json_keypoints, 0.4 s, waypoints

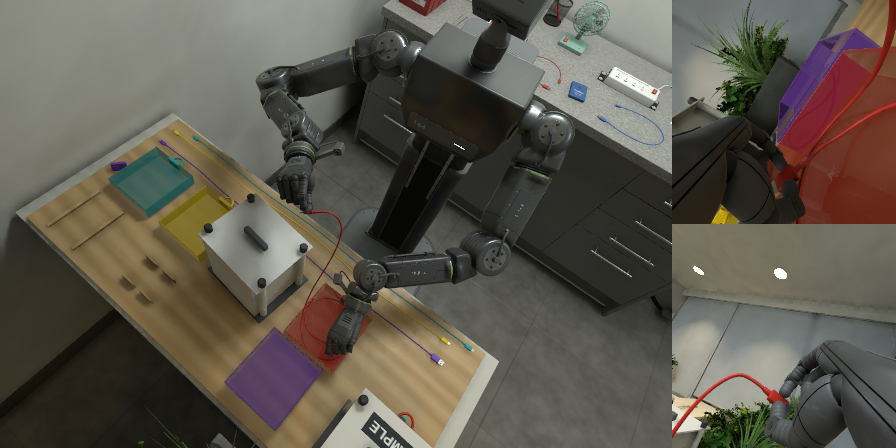R 579 -118 364, 63 61 -48, 57 4 82, 1, tips 15 29 91, 15 47 92, 5 38 53, -9 36 47, -18 35 43. L 671 60 35, 37 26 -89, -93 8 -36, 5, tips 15 -26 91, 16 -50 92, 5 -37 53, -8 -35 47, -18 -35 43. Base. Camera 936 69 1010, -49 -17 -85, -53 84 14
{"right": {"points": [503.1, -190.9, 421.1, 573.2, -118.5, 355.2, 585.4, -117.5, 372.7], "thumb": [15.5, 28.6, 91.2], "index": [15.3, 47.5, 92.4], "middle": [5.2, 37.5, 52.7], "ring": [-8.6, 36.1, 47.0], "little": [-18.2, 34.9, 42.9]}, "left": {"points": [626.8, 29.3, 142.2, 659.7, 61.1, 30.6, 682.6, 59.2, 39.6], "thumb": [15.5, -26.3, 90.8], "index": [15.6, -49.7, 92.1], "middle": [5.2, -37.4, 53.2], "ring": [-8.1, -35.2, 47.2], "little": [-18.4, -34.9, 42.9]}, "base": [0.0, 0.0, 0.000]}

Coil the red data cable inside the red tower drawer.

{"right": {"points": [502.0, -191.1, 420.5, 572.6, -119.0, 354.8, 584.2, -118.1, 371.4], "thumb": [17.8, 49.5, 77.0], "index": [20.5, 27.7, 76.3], "ring": [-8.9, 35.5, 46.7], "little": [-17.9, 34.8, 42.8]}, "left": {"points": [622.0, 30.8, 138.8, 655.4, 61.3, 27.2, 674.1, 59.8, 34.1], "thumb": [17.3, -47.0, 78.0], "index": [19.1, -30.0, 78.4], "middle": [5.2, -37.5, 53.2], "ring": [-8.2, -34.4, 47.7], "little": [-18.1, -35.0, 42.9]}, "base": [0.0, -0.1, 0.000]}
